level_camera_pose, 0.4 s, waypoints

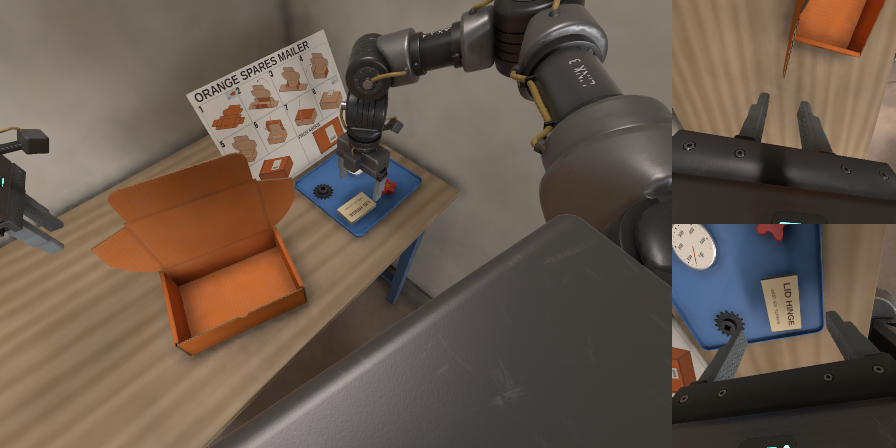R 57 578 522, 0 100 0, 73 0 -68, 94. L -430 412 269, 8 100 4, 45 0 -89, 35. Base. Camera 685, 0 82 57, 100 0 0
R514645381500600500573500432094 L392603317508600504545500411035 B500500500

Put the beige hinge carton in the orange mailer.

R514657380500600500573500432091 L393603317508600504545500411035
